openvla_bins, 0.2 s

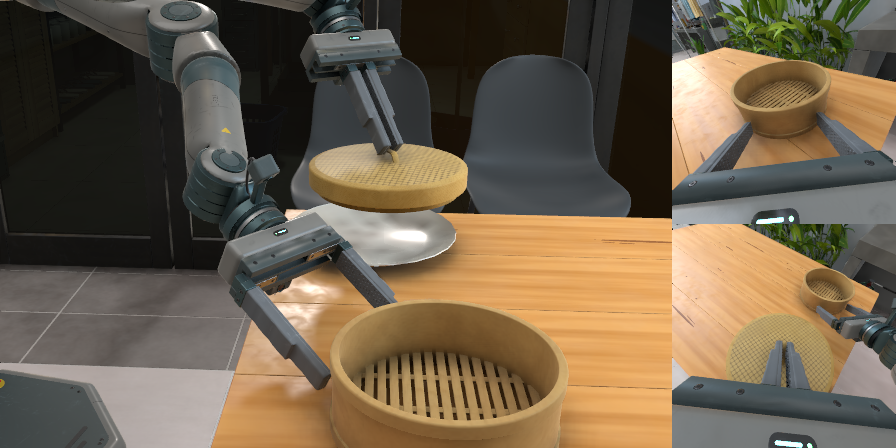R 69 -109 1013, 34 89 -31, -87 18 -45, 8. L 28 126 772, 63 66 -41, -70 26 -66, 119. Camera 1194, 0 -93 -38

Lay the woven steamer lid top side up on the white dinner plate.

121 146 149 128 125 127 11 128 128 128 128 128 128 237
